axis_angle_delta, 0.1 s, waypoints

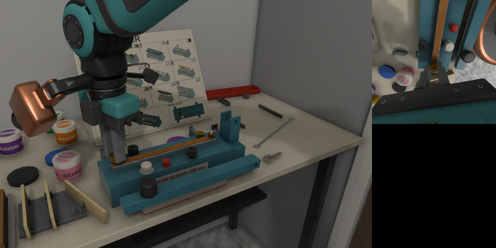R 513 315 88, 1 0 -100, -82 -57 0, 17. Camera 33 313 379, 86 -24 -45, -27 -96 0

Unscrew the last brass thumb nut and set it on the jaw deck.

position: 0.0 0.1 0.2; rotation: 0.01 0.02 1.00 23.5; gripper: 0.0
